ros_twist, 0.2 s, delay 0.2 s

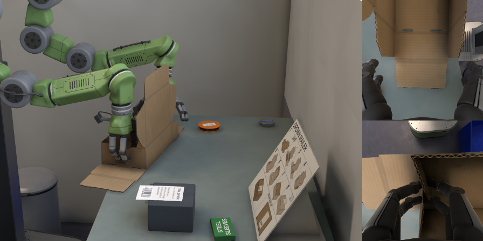R 479 -121 805, 1 0 -100, 5 100 0, 0, tips 18 0 142, 18 14 144, -18 7 136, -18 -7 136. L 493 193 824, 2 -35 -94, -100 6 -4, 126, tips 19 92 135, 18 -92 135, -18 -92 135, -18 92 135. Base. Camera 1072 -1578 1519, -25 90 -35, 96 27 0

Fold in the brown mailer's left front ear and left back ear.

right_twist: {linear: {x: 0.000, y: -0.002, z: 0.000}, angular: {x: 0.00, y: 0.00, z: 0.00}}
right_gripper: {position: 0.000}
right_thumb: {thumb_x: 0.000, thumb_y: 0.000, thumb_z: 0.000}
right_index: {index_x: 0.000, index_y: 0.000, index_z: 0.000}
right_middle: {middle_x: 0.000, middle_y: 0.000, middle_z: 0.000}
right_ring: {ring_x: 0.000, ring_y: 0.000, ring_z: 0.000}
left_twist: {linear: {x: -0.002, y: -0.033, z: -0.003}, angular: {x: -0.06, y: 0.01, z: 0.00}}
left_gripper: {position: 0.126}
left_thumb: {thumb_x: 0.000, thumb_y: 0.000, thumb_z: 0.000}
left_index: {index_x: 0.000, index_y: 0.000, index_z: 0.000}
left_middle: {middle_x: 0.000, middle_y: 0.000, middle_z: 0.000}
left_ring: {ring_x: 0.000, ring_y: 0.000, ring_z: 0.000}
cmd_vel: {linear: {x: 0.000, y: 0.000}, angular: {z: 0.00}}
